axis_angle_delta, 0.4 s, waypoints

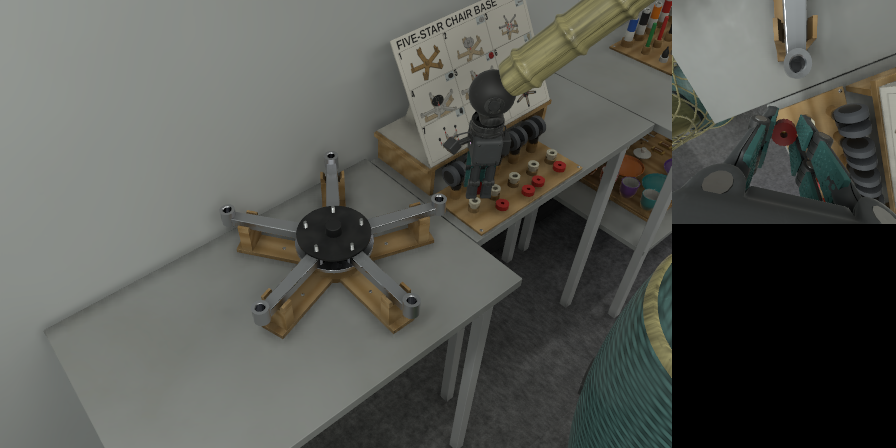R 549 -343 130, 1 0 -100, 56 -83 1, 26. Camera 192 629 1033, 43 -56 -71, -82 -57 -4

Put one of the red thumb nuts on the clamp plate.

position: 2.7 5.1 0.2; rotation: 0.00 0.00 1.00 37.5; gripper: 1.6
